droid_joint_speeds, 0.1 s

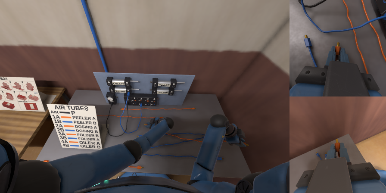R joints 24 -3 123 -53 -101 62, 316 -513 1003, -22 -76 -61, -96 28 0, 16. L joints -45 29 45 -37 -90 117, 493 -5 782, 25 59 -77, 92 -40 0, 16. Torso joints 718. Base. Camera 107 3 1638, 62 3 -78, 4 -100 0

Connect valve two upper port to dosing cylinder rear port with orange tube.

[-0.19, -0.11, 0.19, 0.05, 0.01, -0.18, 1.00, 0.04, -0.44, 1.36, -0.10, -0.51, -0.83, 1.00, 0.000, 0.000, 0.000, 0.00]
